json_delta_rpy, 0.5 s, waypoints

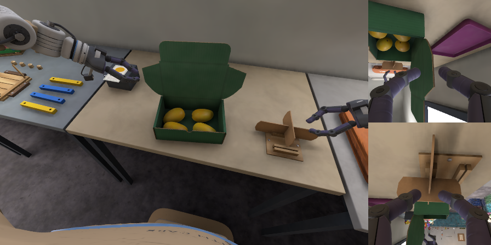R 511 -334 87, 1 67 -74, -100 1 0, 25, tips 0 -21 146, 0 21 147. L 519 288 183, 37 -70 -61, 88 47 0, 26, tips 0 21 146, 0 -21 147. Base. Head 13 52. Camera 100 17 526, 59 14 -80, 22 -97 0

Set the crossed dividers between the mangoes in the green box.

{"right": {"position": {"x": -0.7, "y": 28.0, "z": -31.1}, "grip": 0.07, "thumb": {"thumb_x": 0.0, "thumb_y": 7.7, "thumb_z": 0.0}, "index": {"index_x": 0.0, "index_y": -9.7, "index_z": 0.0}}, "left": {"position": {"x": -0.1, "y": 0.1, "z": 0.0}, "thumb": {"thumb_x": 0.0, "thumb_y": 0.3, "thumb_z": 0.1}, "index": {"index_x": 0.0, "index_y": -0.2, "index_z": 0.3}}, "base": {"forward": 0.0, "left": -0.1, "turn_left": 0.0}}
